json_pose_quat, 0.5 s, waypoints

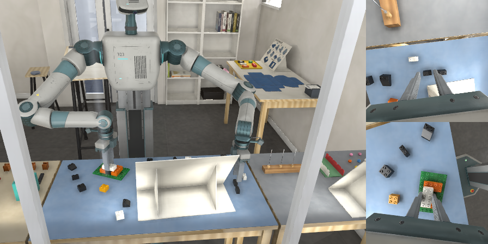R 435 -133 48, 0 0 -100, -90 44 1, 31. L 588 483 50, 0 0 -100, 100 -1 0, 44. Base. Camera 1714 17 934, -88 15 -45, 15 99 3
{"right": {"position": [0.435, -0.133, 0.048], "rotation": [0.001, 0.527, -0.850, -0.003], "gripper": 0.031}, "left": {"position": [0.588, 0.483, 0.050], "rotation": [0.000, -0.710, -0.704, 0.000], "gripper": 0.044}, "base": [0.000, 0.000, 0.000]}

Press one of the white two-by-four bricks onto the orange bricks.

{"right": {"position": [0.437, -0.133, 0.043], "rotation": [0.000, 0.527, -0.850, -0.003], "gripper": 0.000}}
